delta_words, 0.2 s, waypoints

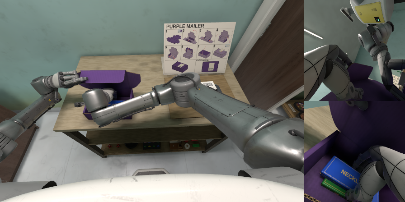R -231 617 391, -1 100 1, -1 -1 100, 49, tips 13 14 134, 24 79 135, 7 79 135, -11 80 131. L -307 462 422, 94 18 31, -32 80 51, 35, tips 13 -16 134, 16 -87 135, 6 -47 81, -11 -43 72. Base. Head -3 56. Camera 1472, 0 83 55, 100 0 0

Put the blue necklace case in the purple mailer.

R right 1 down 8 near 1 tipaway 0 close 15t503538491i499479494m499488497r500496499 L left 17 up 28 away 1 tipnear 8 ccw 2 close 1t500500500i501503500m500500500r500500500 B501499500 E497496
